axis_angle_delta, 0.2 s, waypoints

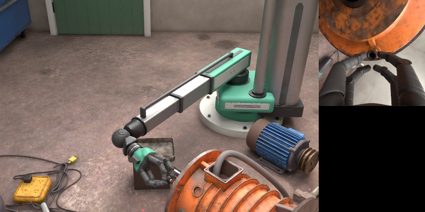R 397 910 290, -71 67 -22, -46 -22 86, 22, tips 18 -17 145, 18 21 146, -18 10 144, -18 -10 144. Camera 349 1907 1184, 6 -86 -51, -100 -6 -1

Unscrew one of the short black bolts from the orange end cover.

position: 0.3 0.1 -0.8; rotation: -0.76 0.61 -0.23 26.1; gripper: 2.0; thumb: 0.0 0.1 0.0; index: 0.0 -0.1 0.0; middle: 0.0 0.0 0.0; ring: 0.0 0.0 0.0
